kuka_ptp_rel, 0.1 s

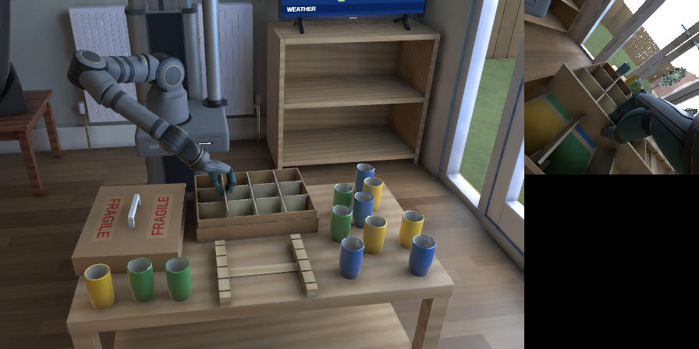R joints 56 73 67 121 -41 31 -66, 376 155 533, 1 11 -99, -7 99 10, 0, tips 12 34 104, 17 45 105, 4 45 105. Torso joints 265. Base. Camera 1556 101 1256, -86 12 -49, 14 99 0

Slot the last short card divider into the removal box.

PTP_REL {A1 0.02, A2 0.02, A3 -0.01, A4 -0.03, A5 0.01, A6 0.02, A7 -0.05}
